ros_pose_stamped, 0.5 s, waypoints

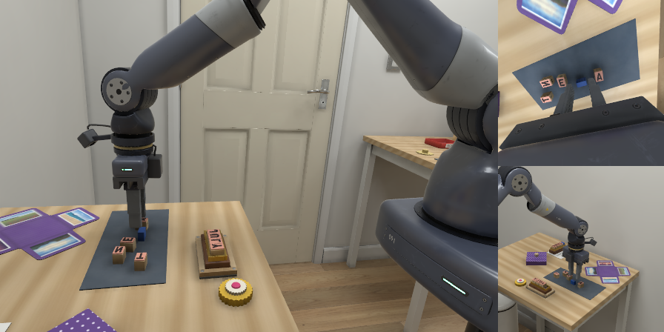R 573 -218 49, -1 0 -100, -14 -99 0, 30. Camera 540 346 322, -28 -91 -30, -96 27 6
pose: {position: {x: 0.5729, y: -0.2184, z: 0.0490}, orientation: {x: -0.997, y: 0.072, z: 0.006, w: 0.001}}
gripper: {position: 0.0300}

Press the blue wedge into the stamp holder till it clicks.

pose: {position: {x: 0.5733, y: -0.2183, z: 0.0243}, orientation: {x: -0.998, y: 0.067, z: 0.007, w: 0.001}}
